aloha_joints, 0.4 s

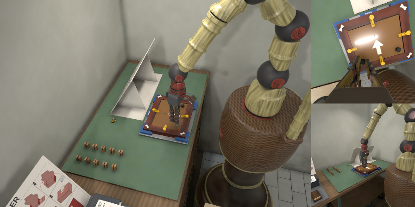R joints 2 -2 41 111 0 29 33, 441 -14 104, 1 0 -100, -57 -82 0, 15. Torso joints 297. Base. Camera 576 845 1035, -3 -72 -69, -100 7 -3
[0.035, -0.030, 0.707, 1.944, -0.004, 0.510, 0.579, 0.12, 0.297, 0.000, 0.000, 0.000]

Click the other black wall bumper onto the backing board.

[0.034, -0.019, 0.722, 1.945, -0.004, 0.486, 0.580, 0.00, 0.297, 0.000, 0.000, 0.000]
